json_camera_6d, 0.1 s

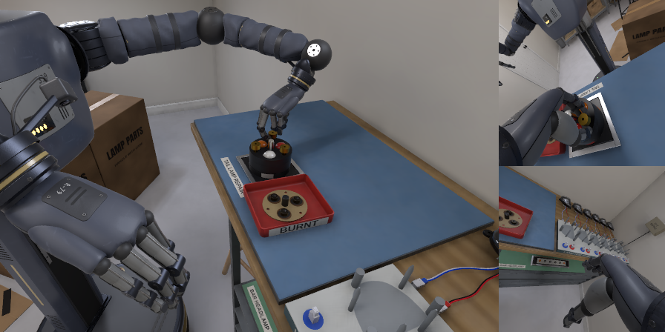R -134 117 328, -1 81 59, 98 11 -14, 96, tips 15 -12 123, 21 106 124, 4 106 125, -13 107 122, -28 104 102. L 65 -91 790, -1 80 59, 86 -30 41, 27, tips 16 -26 125, 23 -68 125, 6 -68 126, -10 -42 57, -22 -41 52. Base. Camera 497, 1 -81 -59
{"right": {"position": [-0.134, 0.117, 0.328], "rotation": [0.176, -0.580, 0.795, 0.984, 0.111, -0.137], "gripper": 0.096, "thumb": [0.015, -0.012, 0.123], "index": [0.021, 0.106, 0.124], "middle": [0.004, 0.106, 0.125], "ring": [-0.013, 0.107, 0.122], "little": [-0.028, 0.104, 0.102]}, "left": {"position": [0.065, -0.091, 0.790], "rotation": [-0.509, -0.514, 0.690, 0.861, -0.297, 0.414], "gripper": 0.027, "thumb": [0.016, -0.026, 0.125], "index": [0.023, -0.068, 0.125], "middle": [0.006, -0.068, 0.126], "ring": [-0.010, -0.042, 0.057], "little": [-0.022, -0.041, 0.052]}, "base": [0.000, 0.000, 0.000]}

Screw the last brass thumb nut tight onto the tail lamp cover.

{"right": {"position": [-0.135, 0.117, 0.327], "rotation": [0.176, -0.580, 0.795, 0.984, 0.111, -0.137], "gripper": 0.096, "thumb": [0.015, -0.012, 0.123], "index": [0.021, 0.106, 0.124], "middle": [0.004, 0.106, 0.125], "ring": [-0.013, 0.107, 0.122], "little": [-0.028, 0.104, 0.102]}, "left": {"position": [0.065, -0.092, 0.789], "rotation": [-0.845, -0.321, 0.429, 0.535, -0.497, 0.683], "gripper": 0.027, "thumb": [0.015, -0.026, 0.125], "index": [0.024, -0.067, 0.125], "middle": [0.006, -0.068, 0.126], "ring": [-0.010, -0.040, 0.063], "little": [-0.021, -0.040, 0.056]}, "base": [0.000, 0.000, 0.001]}
